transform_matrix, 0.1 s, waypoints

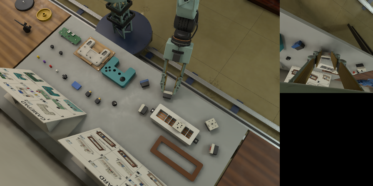R 722 -444 40, 21 -56 -80, 94 35 0, 44. Base. Camera 925 -903 1124, -26 30 -92, 80 60 -3
matrix: -0.280 0.937 0.208 0.722 0.753 0.349 -0.558 -0.444 -0.595 0.000 -0.804 0.040; gripper: 0.044
base: 0.000 0.000 0.000

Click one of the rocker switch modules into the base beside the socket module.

matrix: -0.187 0.977 0.101 0.728 0.778 0.210 -0.592 -0.452 -0.600 -0.032 -0.799 0.060; gripper: 0.035
base: 0.001 0.000 0.000
